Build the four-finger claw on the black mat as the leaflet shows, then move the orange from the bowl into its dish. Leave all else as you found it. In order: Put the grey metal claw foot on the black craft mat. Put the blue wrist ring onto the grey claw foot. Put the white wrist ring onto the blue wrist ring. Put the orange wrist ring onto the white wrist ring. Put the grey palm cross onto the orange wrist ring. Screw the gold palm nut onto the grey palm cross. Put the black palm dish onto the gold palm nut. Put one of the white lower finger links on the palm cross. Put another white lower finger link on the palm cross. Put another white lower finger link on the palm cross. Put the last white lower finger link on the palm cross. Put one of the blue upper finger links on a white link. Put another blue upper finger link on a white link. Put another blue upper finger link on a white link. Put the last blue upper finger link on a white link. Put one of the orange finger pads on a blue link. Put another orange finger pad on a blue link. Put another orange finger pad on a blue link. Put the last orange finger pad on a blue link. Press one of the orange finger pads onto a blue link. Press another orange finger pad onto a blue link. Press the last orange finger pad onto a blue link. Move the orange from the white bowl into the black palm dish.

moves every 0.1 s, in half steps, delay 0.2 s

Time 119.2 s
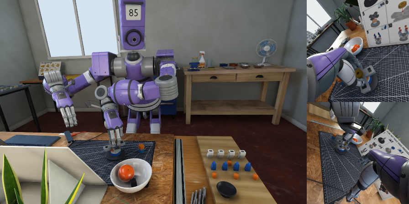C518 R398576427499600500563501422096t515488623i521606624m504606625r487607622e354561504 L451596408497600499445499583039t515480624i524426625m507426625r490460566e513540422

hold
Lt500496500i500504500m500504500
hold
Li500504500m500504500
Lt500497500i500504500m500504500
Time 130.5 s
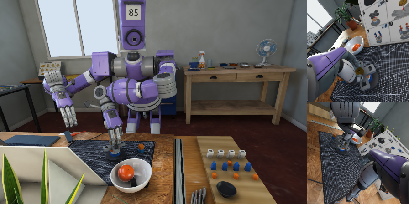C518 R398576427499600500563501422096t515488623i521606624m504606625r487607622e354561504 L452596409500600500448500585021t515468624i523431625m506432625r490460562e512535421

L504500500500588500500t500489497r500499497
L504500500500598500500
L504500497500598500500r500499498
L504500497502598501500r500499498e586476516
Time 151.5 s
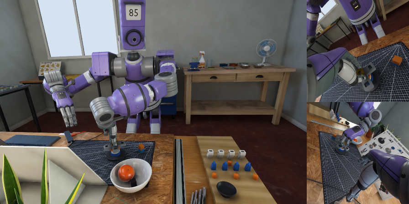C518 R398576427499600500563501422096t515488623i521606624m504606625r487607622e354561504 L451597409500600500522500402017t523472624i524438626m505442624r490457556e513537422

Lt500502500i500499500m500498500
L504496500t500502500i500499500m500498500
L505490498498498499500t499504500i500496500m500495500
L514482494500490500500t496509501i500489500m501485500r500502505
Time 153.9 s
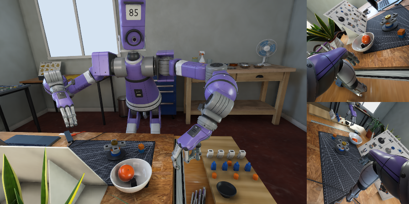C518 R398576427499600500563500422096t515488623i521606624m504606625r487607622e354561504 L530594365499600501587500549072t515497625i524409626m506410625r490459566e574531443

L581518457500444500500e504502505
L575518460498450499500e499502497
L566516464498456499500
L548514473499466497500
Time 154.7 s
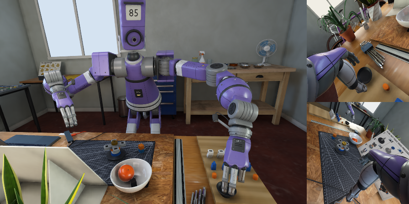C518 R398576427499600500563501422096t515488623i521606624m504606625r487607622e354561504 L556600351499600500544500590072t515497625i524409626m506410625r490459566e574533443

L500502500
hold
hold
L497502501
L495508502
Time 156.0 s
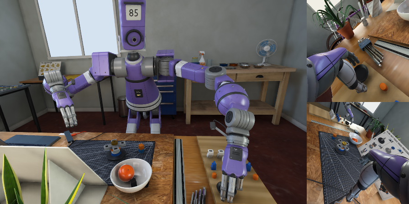C518 R398576427499600500563501422096t515488623i521606624m504606625r487607622e354561504 L555608352500600500543500590072t515497625i524409626m506410625r490459566e572537442

hold
L500500500t500498500i500502500m500504500
Lt500497500i500503500m500505500
Lm500505500
Lt500497500i500503500m500505500
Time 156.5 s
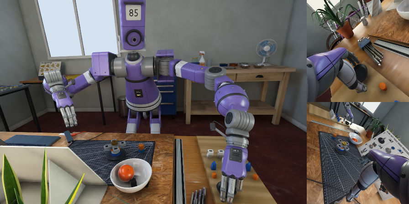C518 R398576427499600500563501422096t515488623i521606624m504606625r487607622e354561504 L554608352500600500543500590068t515495625i524411626m506413625r490459566e572537442

Lt500497500m500505500
Li500503500m500505500
Lt500497500i500503500m500505500
Lt500497500i500503500m500505500
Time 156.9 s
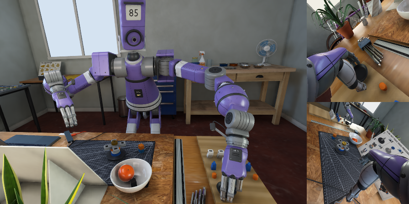C518 R398576427499600500563501422096t515488623i521606624m504606625r487607622e354561504 L554609352500600500543500590060t515492625i524414626m506419626r490459566e572537442

Lt500497500i500503500m500505500
Lt500501500i500504500m500502500
Li500504500m500500499
Li500504500
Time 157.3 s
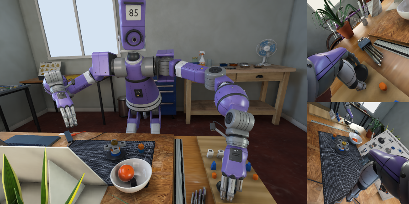C518 R398576427499600500563501422096t515488623i521606624m504606625r487607622e354561504 L554609352500600500543500590055t515491625i524418626m506423626r490459566e572537442

Li500505500
Lt500501499i500506499
Li500506500
Lt500497500i500502500m500501500
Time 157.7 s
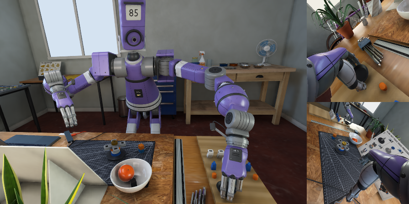C518 R398576427499600500563501422096t515488623i521606624m504606625r487607622e354561504 L554609352500600500543500590054t515492625i524423626m506422625r490459566e572537442

Lt500490500i500502500m500503500r500500498
Lt501486500i499503499m500505499r500500497
L500498500i499505499
L500494500t501488499i499509498m500507499r500500497
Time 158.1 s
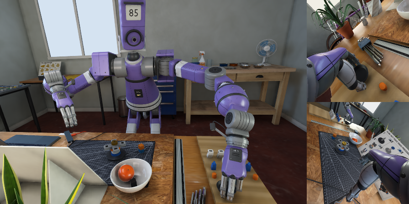C518 R398576427499600500563501422096t515488623i521606624m504606625r487607622e354561504 L554609352500600500543500590051t515490624i524424626m506424625r490459565e572537442

L496488503r500500497
L487478507m500506499
L476470512500502500500t501487499i499508499r500500497
L459466522500506500500e516466513
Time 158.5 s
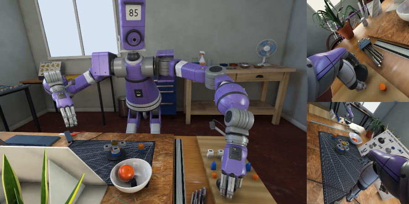C518 R399576427499600500563501422096t515488623i521606624m504606625r487607622e354561504 L553606352500600500543500590050t515490624i524425625m506425625r490459561e574535443

L443466531500506500500
L428466539500506500500r500499497
L419472543502508501500
L413472545502510501500
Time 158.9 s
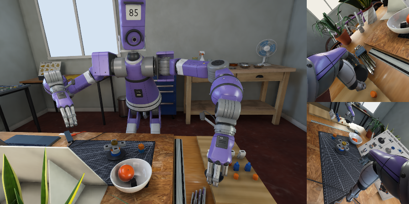C518 R398576427499600500563501422096t515488623i521606624m504606625r487607622e354561504 L541598359500600500547500588050t515490624i524425625m506425625r490459558e577528446

L412474547502510501500r500499499e503478504
L411476549500508500500e498474499
L412480547500508500500
L411480546502510501500
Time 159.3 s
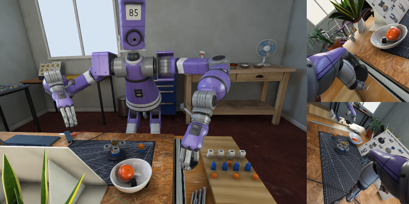C518 R398576427499600500563501422096t515488623i521606624m504606625r487607622e354561504 L525593368500600500552500585050t515490624i524425625m506425625r490458556e578524447

L411482546502510501500
L411484546501508503500
L412486547501508503500e474488475
L411490549500508500500e467484469
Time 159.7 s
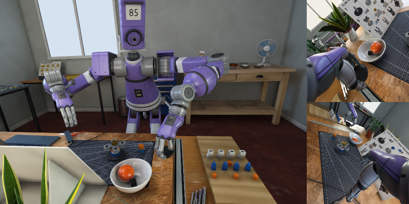C518 R398576427499600500563501422096t515488623i521606624m504606625r487607622e354561504 L506589378500600500558500582050t515490624i524425625m506425625r490457556e576521445

L410492548500510500500
L410494548502510501500
L410494548502510501500
L411498549500508500500
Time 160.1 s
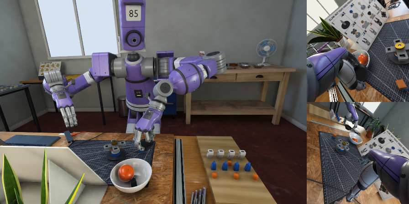C518 R399576427499600500563501422096t515488623i521606624m504606625r487607622e354561503 L484587391500600500564500577050t515490624i524425625m506425625r490457556e567519437

L411502549500508500500e441502462
L412504547500508500500e434498463
L420508542499508502500
L432512535499508502500
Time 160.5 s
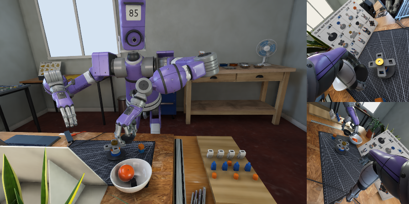C518 R398576427499600500563501422096t515488623i521606624m504606625r487607622e354561504 L464587402500600500568499573050t515490624i524425625m506425625r490457556e554519429

L449512528500506500500
L469510516
L484508510
hold
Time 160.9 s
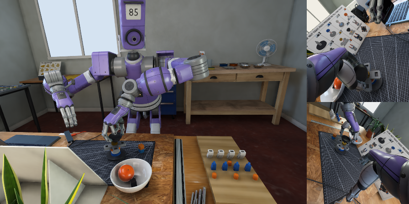C518 R398576427499600500563501422096t515488623i521606624m504606625r487607622e354561504 L453589408500600500571500570050t515490624i524425625m506425625r490457556e544522425

hold
hold
L499502497
L499502497499500497500
L499504497497500496500
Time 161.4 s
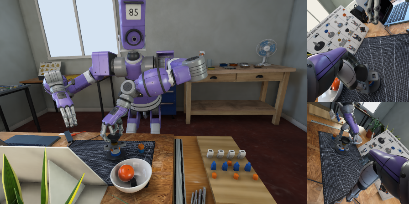C518 R398576427499600500563501422096t515488623i521606624m504606625r487607622e354561504 L452590408500600500571500570050t515490624i524425625m506425625r490457556e543522424

L499506497496500495500
L499506497497500494500
hold
hold
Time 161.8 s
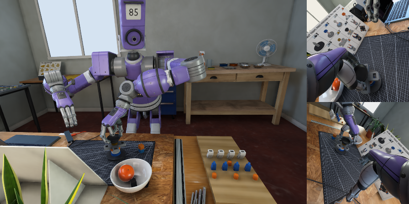C518 R398576427499600500563501422096t515488623i521606624m504606625r487607622e354561504 L452591407504600498571499570050t515490624i524425625m506425625r490457556e541522424

L501500498
hold
L500500500
hold
hold
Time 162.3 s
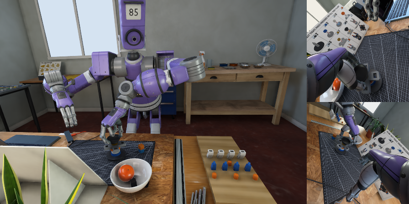C518 R398576427499600500563501422096t515488623i521606624m504606625r487607622e354561504 L452591407504600498571499570050t515490624i524425625m506425625r490457556e541522424

L500502500
L500504500498500499500
L500506500
L499508502
L500512500e496498498
L500510500t501487499i499508499m500506498r500499500e498502499
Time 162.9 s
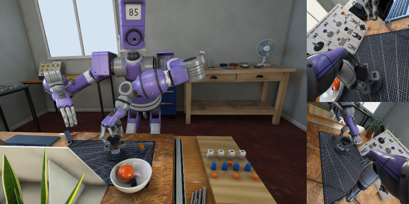C518 R398576427499600500563501422096t515488623i521606624m504606625r487607622e354561504 L452592407504600497571499570049t515490624i524425625m506425625r490457556e541523424

L500504500e500502500
L500502500
hold
hold
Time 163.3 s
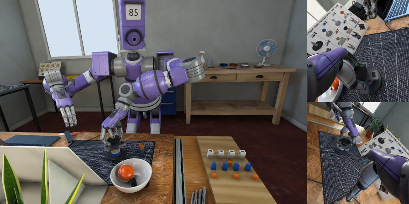C518 R398576427499600500563501422096t515488623i521606624m504606625r487607622e354561504 L452594407504600497571499570048t515489624i524425625m506426624r490457556e540523423

hold
L500498500
L500494500
L500488500
L502486501
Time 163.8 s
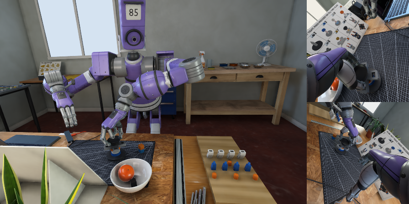C518 R398576427499600500563501422096t515488623i521606624m504606625r487607622e354561504 L452594407504600497571499570048t515489624i524425625m506426624r490457556e540523423

L502490501
L500494500
hold
hold
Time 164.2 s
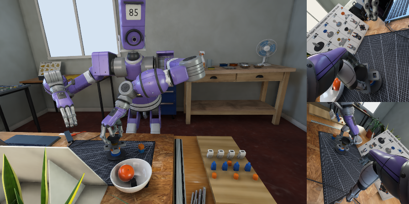C518 R398576427499600500563501422096t515488623i521606624m504606625r487607622e354561504 L452591407504600497571499570048t515489624i524426625m506426624r490457556e541522424

L500500500
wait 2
L500500500499500502500
L500502500498500504500
L502502501497500505500
L502502501496500507500
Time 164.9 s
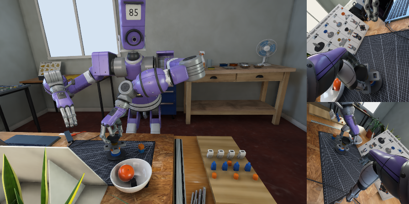C518 R398576427499600500563501422096t515488623i521606624m504606625r487607622e354561504 L452591407504600496571500570048t515489624i524426625m506426624r490457556e541522424

L503502499497500505500
L500502500498500504500
hold
hold
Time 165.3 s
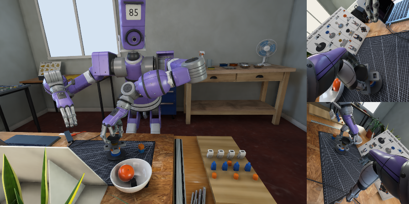C518 R399576427499600500563501422096t515488623i521606624m504606625r487607622e354561504 L452591407500600494571504570048t515489624i524426625m506426624r490457556e543524424

hold
L500502500
hold
L500504500499500502500
L500506500
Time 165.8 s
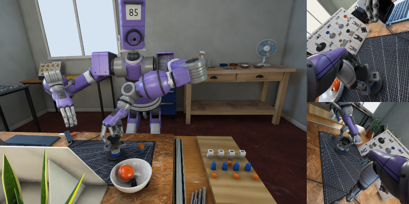C518 R398576427499600500563501422096t515488623i521606624m504606625r487607622e354561504 L452592407499600494571505570048t515489624i524426625m506426624r490457556e543524424

L501508498
L501510498502500501500
L500510500
L500508500
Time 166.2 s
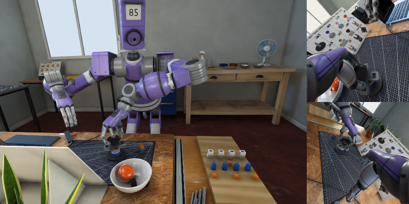C518 R398576427499600500563501422096t515488623i521606624m504606625r487607622e354561504 L452593407498600494571506570048t515489624i524426625m506426624r490457556e544526424

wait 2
Lt501490499i500506499m500504499
Lt500497500i500502500m500501500
Lt500501500i500499500m500499500
Lt500501500i500498500
Lt500502500i500498500m500498500
Lt500502500i500498500m500497500
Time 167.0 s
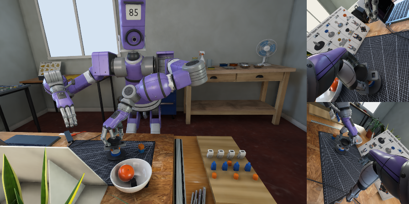C518 R398576427499600500563501422096t515488623i521606624m504606625r487607622e354561504 L452594407498600495571505570051t515491624i524424625m506425624r490457556e544527424

Lt500505500i500493500m500492500r500501501
Lt500506500i500488500m500489501r500502505
Lt500503500m500491501r500503507
Lr500502507
Lt500499500m500498500r500501505
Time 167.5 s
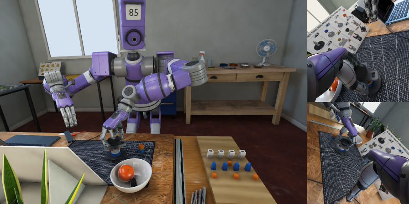C518 R398576427499600500563501422096t515488623i521606624m504606625r487607622e354561504 L452594407498600495571505570066t515496624i524415626m506415625r490458559e544527424

hold
hold
L500496500r500500501
L502492501
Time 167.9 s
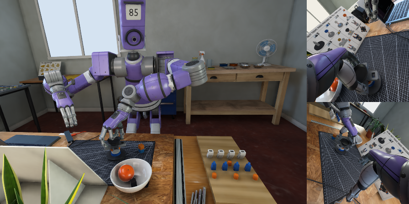C518 R398576427499600500563501422096t515488623i521606624m504606625r487607622e354561504 L452594407498600495571505570068t515495624i524411626m506412625r490460565e544527424

L509484500
L519476499500498500500
L539470495500494500500e536476514
L558468492500490500500e553472523
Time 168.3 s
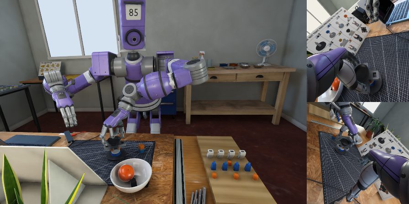C518 R398576427499600500563501422096t515488623i521606624m504606625r487607622e354561504 L454591407498600494571505570068t515495624i524411626m506412625r490460566e546525425

L582476491502488501500e569476536
L596484489502486501500
L600492489503486499500
L603494488503486499500
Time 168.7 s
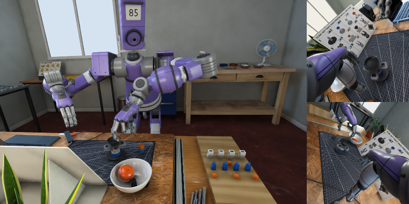C518 R399576427500600500563500422096t515488623i521606624m504606625r487607622e354561504 L471586405498600495564506576068t515495624i524411626m506412625r490460566e561520433

L602498490503484499500e574500566
L603500488503484499500e568498569
L606500488503484499500e561502573
L606502488501484498500e558508575
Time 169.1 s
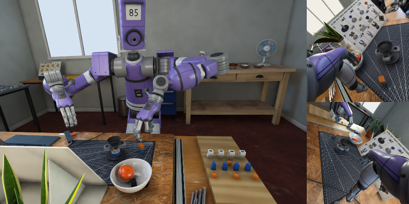C518 R398576427499600500563500422096t515488623i521606624m504606625r487607622e354561504 L493585402498600496555504583068t515495624i524411626m506412625r490460566e578520447

L605504489500484500500e551512579
L603506488503484499500
L603506488503486499500
L603506488501486498500
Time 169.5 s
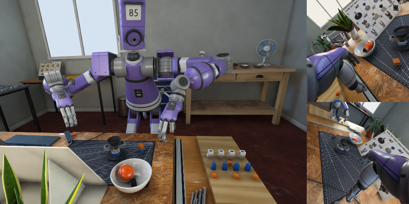C518 R398576427499600500563500422096t515488623i521606624m504606625r487607622e354561504 L517586399498600497544503590068t515495624i524411626m506412625r490460566e590523464

L606508488501484498500
L603510488503484499500
L605512489503484499500
L603512488501484498500
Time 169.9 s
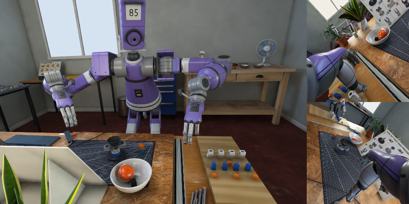C518 R398576427500600500563500422096t515488623i521606624m504606625r487607622e354561504 L540587396499600498534502594068t515495624i524411626m506412625r490460566e595526478

L606512488501484498500
L606514488500484500500
L605516489500484500500
L602516490501484498500
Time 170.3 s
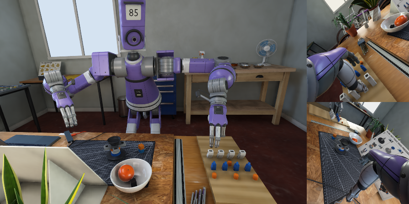C518 R398576427499600500563500422096t515488623i521606624m504606625r487607622e354561504 L563590393499600499523501597068t515495624i524411626m506412625r490460566e597528485

L589516490501488498500
L574514491501490498500
L553510494501492498500
L534506495500494500500
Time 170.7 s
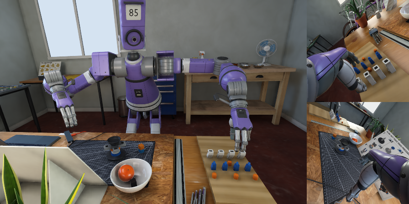C518 R399576427499600500563500422096t515488623i521606624m504606625r487607622e354561504 L583594391500600500513500599068t515495624i524411626m506412625r490460566e597528487

L517504498
hold
hold
hold
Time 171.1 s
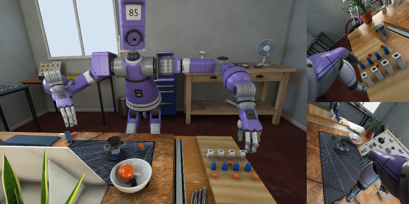C518 R398576427499600500563501422096t515488623i521606624m504606625r487607622e354561504 L587595390499600500510500599068t515495624i524411626m506412625r490460566e597528486

hold
Lt500496500i500502500m500503500
Lt500490500i500508500m500508500
Lt500487500i500511500m500512500
L500502500t500488500i500511500m500512500
Lt500490500i500511500m500510500
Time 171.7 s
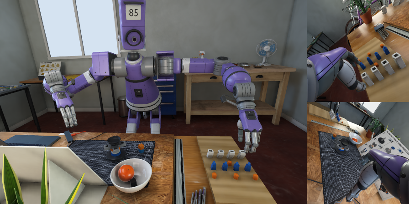C518 R398576427499600500563501422096t515488623i521606624m504606625r487607622e354561504 L587595390500600500510500599053t515487624i524419626m506419625r490460566e597528486

Lt500498500i500502500m500501500r500500499
Lt500502500i500502500m500502500r499500500
Lt500498500i500503500m500502500r500500501
Lt500497500r500499500
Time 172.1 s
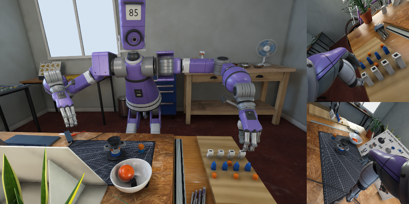C518 R398576427499600500563501422096t515488623i521606624m504606625r487607622e354561504 L587595390500600500510500599039t515480624i524426626m506426625r490460566e597528486

Lt500499500r501500500
Lt500499500m500501500
L498502499t500495499i499503499m500503499r500500499
L497504501t500499500i500501500m500501500r499500500
L499504502501500498500t500499500i500499500m500499500
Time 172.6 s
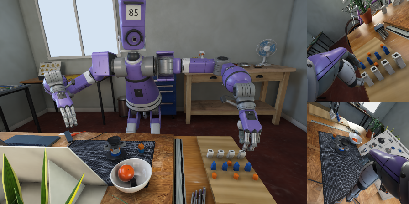C518 R398576427499600500563501422096t515488623i521606624m504606625r487607622e354561504 L587595390500600500510500599033t515478624i524430626m506430625r490460566e597528486

L500504500r500500501
L498506499
L500506500
L500504500
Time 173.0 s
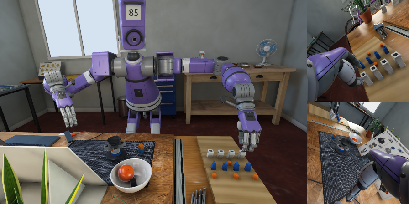C518 R398576427499600500563501422096t515488623i521606624m504606625r487607622e354561504 L587596390500600500510500599032t515477624i524430625m506430625r490460566e597528486

L498506499
L498510499
L500514500
L500520500
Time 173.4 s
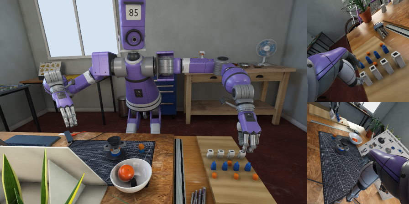C518 R398576427499600500563501422096t515488623i521606624m504606625r487607622e354561504 L587597390500600500510500599032t515477624i524430625m506429625r490460566e597528485

L500524500
L500522500
L500514500
L500508500
